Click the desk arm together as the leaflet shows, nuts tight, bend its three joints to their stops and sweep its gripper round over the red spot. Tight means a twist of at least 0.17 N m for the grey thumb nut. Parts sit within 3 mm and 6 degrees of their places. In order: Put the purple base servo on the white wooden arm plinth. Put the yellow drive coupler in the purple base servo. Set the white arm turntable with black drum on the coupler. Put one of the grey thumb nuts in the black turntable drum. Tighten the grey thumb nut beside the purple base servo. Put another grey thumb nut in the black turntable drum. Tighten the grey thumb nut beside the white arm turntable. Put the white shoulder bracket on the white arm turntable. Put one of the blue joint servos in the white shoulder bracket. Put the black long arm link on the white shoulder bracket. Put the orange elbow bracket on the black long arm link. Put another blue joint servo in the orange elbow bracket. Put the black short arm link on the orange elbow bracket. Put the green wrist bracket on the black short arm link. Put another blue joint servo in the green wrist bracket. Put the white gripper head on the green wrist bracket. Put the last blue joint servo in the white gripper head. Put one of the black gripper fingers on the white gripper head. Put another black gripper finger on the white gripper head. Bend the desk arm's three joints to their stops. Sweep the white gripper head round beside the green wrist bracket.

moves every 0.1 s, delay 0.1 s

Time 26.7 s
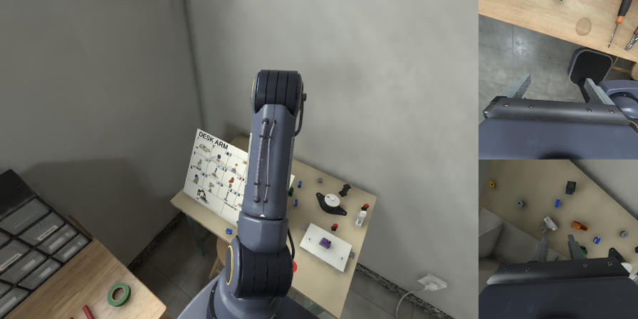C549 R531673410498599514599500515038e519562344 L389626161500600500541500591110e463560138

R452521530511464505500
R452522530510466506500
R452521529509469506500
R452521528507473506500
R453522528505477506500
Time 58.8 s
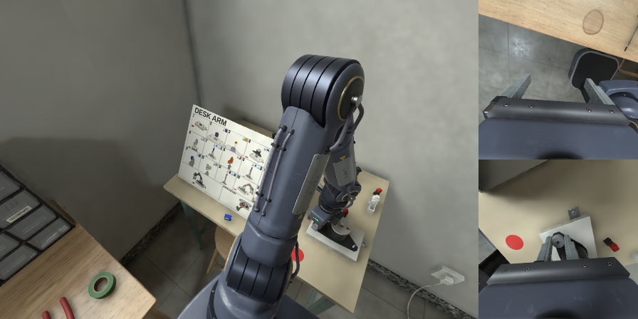C549 R565673329500600500583499556024e530545320 L389626161500600500541500591110e463560138

R499501499500556500500
R499501499500555500500e493504510
R499501499499555501500
R499501499500556501500
R499501499500555500500
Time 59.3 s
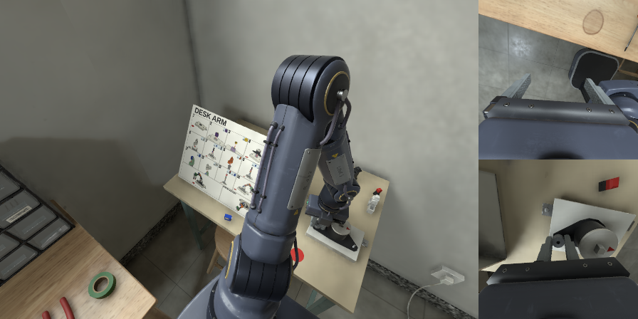C549 R565673329500600500591500458024e527546324 L389626161500600500541500591110e463560138

R499501500499555500500
R500501500500554501500
R500501500500555500500
R500501500499556500500e487510518
R500501500500555500500
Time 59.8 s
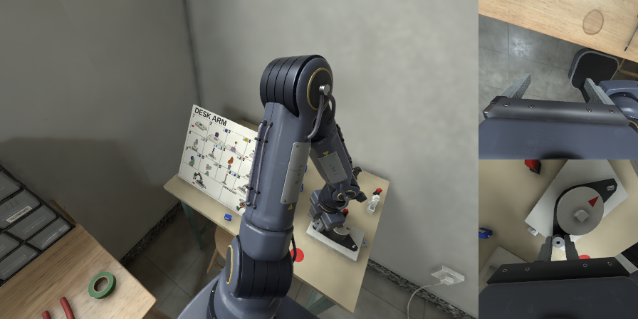C549 R564673329500600499512499401024e523549329 L389626161500600500541500591110e463560138

R500501500500556500500
R500501499499555500500
R501501499500555500500e485516520
R501501499500555500500
R501501499499554500500
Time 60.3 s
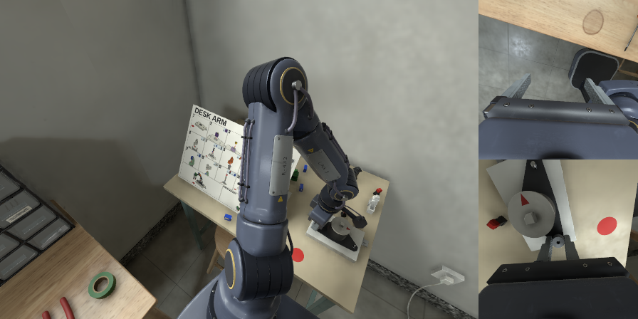C549 R565673329499600500422500438024e515555338 L389626161500600500541500591110e463560138

R501501499499556500500
R501501499500556500500
R501501499500556500500
R501501498499555500500e489521517
R500501498500555500500
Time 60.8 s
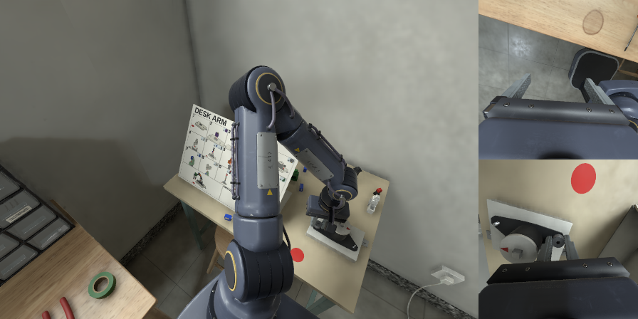C549 R565673329500600500406499534024e509564347 L389625161500600500541500591110e463560138

R500501498500555500500
R500501498500554501500e492520513
R500501498500555501500
R500501498500552500500
R500501498500534500500
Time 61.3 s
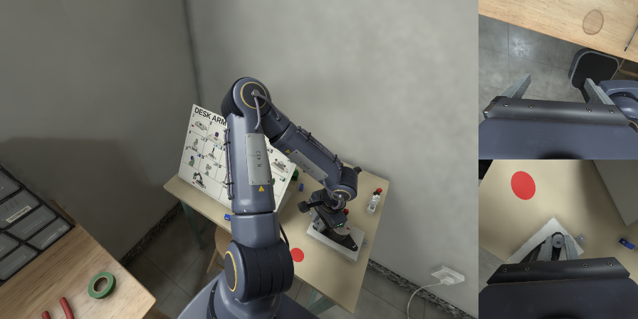C549 R565673329500600501478499597024e504573353 L389625161500600500541500591110e463560138

R500501498500513500500
hold
hold
R500501498500500500510
R500501498500500500506
hold
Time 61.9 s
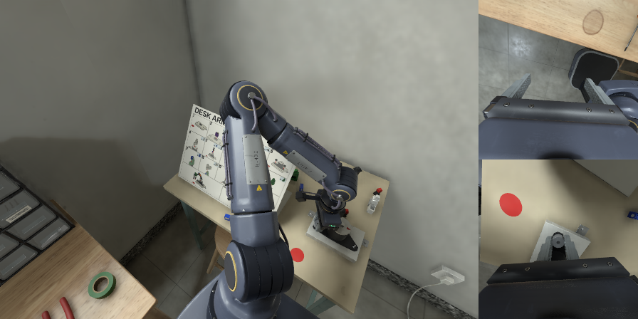C549 R565673329500600500508499600024e503576355 L389625161500600500541500591110e463560138

hold
hold
R500499501
hold
hold
R499499500500497500500
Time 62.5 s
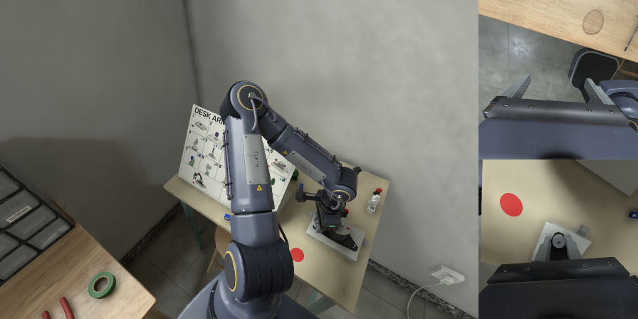C549 R565673329500600500508500600030e503576355 L389625161500600500541500591110e463560138

R499499500500479500500
R500500500500459500500e505490495
R500500500500448500500
R500499500500447500500
R500499500500447500500
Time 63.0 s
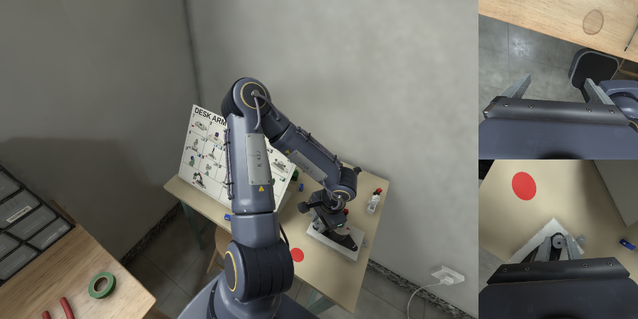C549 R565674329500600500458500591030e504572353 L389626161500600500541500591110e463560138

R500500500500447499500
R500500500500448500500e508485489
R500500500500449500500
R501499500500447500500
R500499499500448500500
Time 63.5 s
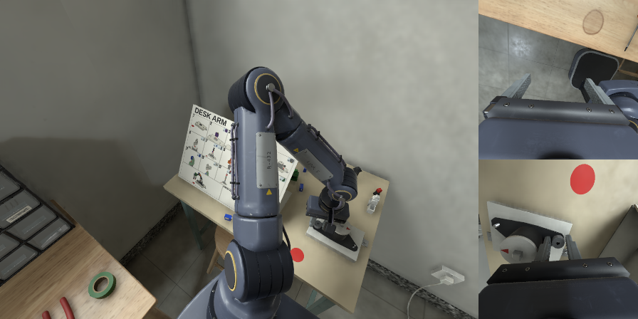C549 R565674329500600500401500516030e510562346 L389626161500600500541500591110e463560138

R500500500500448500500
R499500500500448500500
R500499500500448500500e512487485
R500499500500448500500
R500500500500447500500
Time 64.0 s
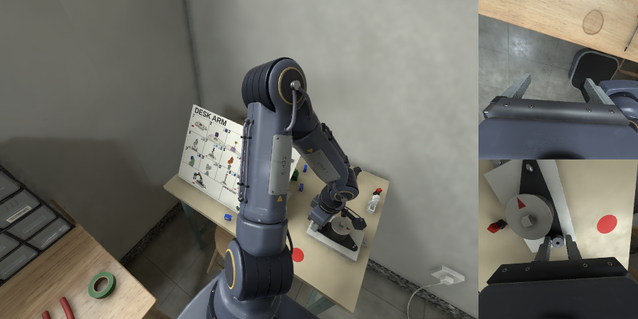C549 R565673329499600500432500427030e517554337 L389626161500600500541500591110e463560138

R500500500500447500500
R500500500500449500500
R500500500500448500500
R500500500500448500500
R500499500501448500500
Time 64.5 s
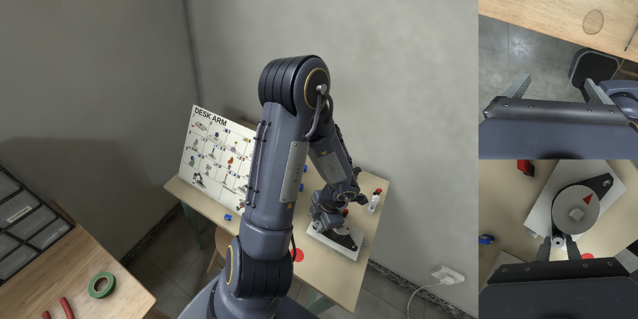C549 R565674329499600500523500403030e523549329 L389626161500600500541500591110e462560138

R500499500500448500500
R500500499500447499500
R500500500500447499500
R500500500500451500500
R500500500500470500500
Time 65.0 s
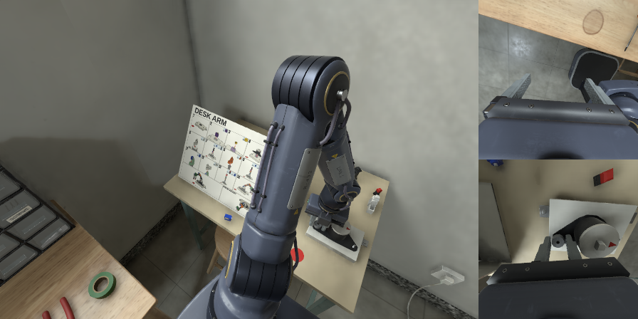C549 R565674329500600500594500466030e528546323 L389626161500600500541500591110e462560138

hold
hold
R500500500500500500470
hold
hold
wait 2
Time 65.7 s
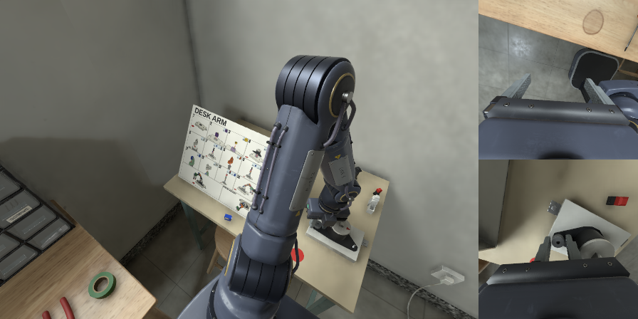C549 R565674329500600500600500493030e529546322 L389626161500600500541500591110e462560138

hold
hold
hold
R500499500500522500500
R500499500500544500500e493503508
R500499500500552500500
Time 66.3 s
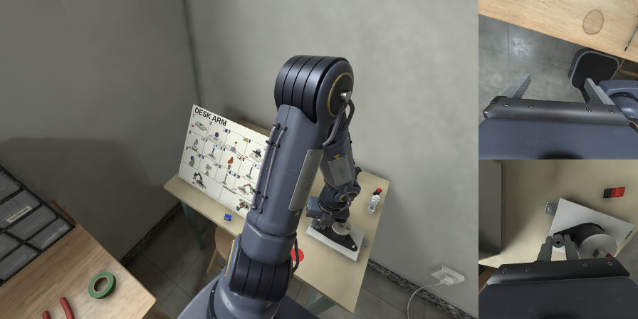C549 R565674329500600500596500471024e528546323 L389626161500600500541500591110e462560138

R500499500500553501500
R500499500500552501500
R500499500500553500500
R501499500500552500500
R501499499500553500500
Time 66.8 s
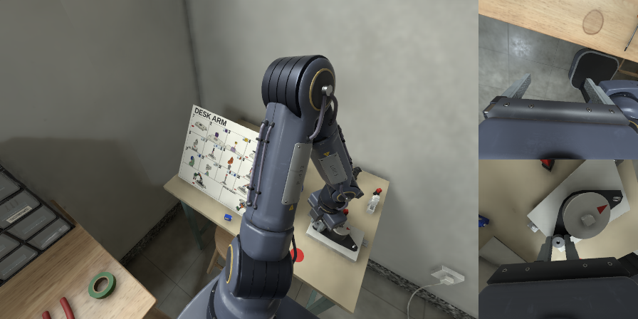C549 R564674329500600500529500404024e524548328 L389626161500600500541500591110e462560138

R501499499500553500500e488509515
R501499499500552500500
R501499499500552500500
R501499499500552500500
R501499499500553500500
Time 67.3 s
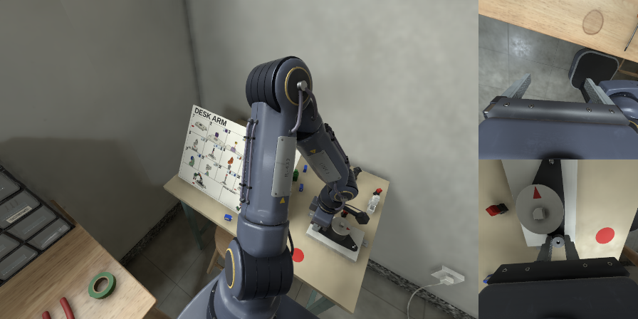C549 R564674329500600500437500423024e518553335 L389626161500600500541500591110e463560138

R500499498500553500500e485517518
R500499498500553501500
R500499498500552501500
R500499498500552500500
R500499498500553501500
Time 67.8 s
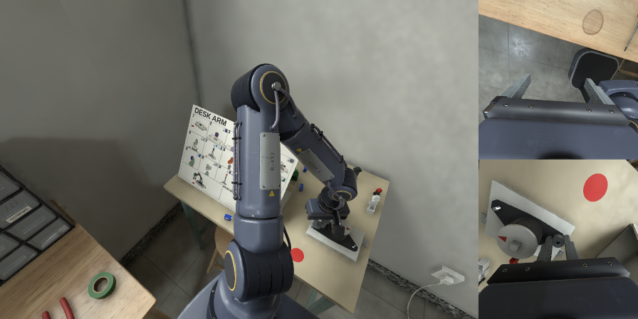C549 R565674329500600501401500510024e511561344 L389625161500600500541500591110e462560137

R500499498500552501500e489520515
R500499498499553501500
R499499498499552501500
R499499498500552501500
R499499499500553500500
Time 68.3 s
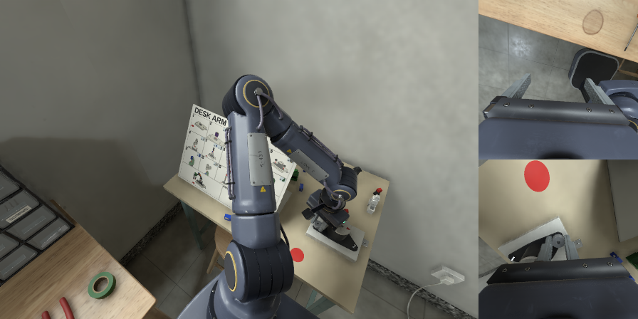C549 R565673329500600501453500588024e505570352 L389625161500600500541500591110e463560138

R499499499500548500500e493516509
R499499499500531501500
R499499499500512501500
hold
hold
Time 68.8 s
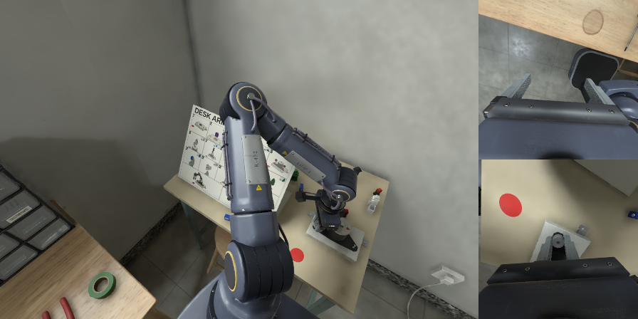C549 R565674329500600500508500600024e502577355 L389626161500600500541500591110e462560138

R499499499500499500510
R499499499500499500506
hold
hold
R500500500500497500500
R500500500500479500500
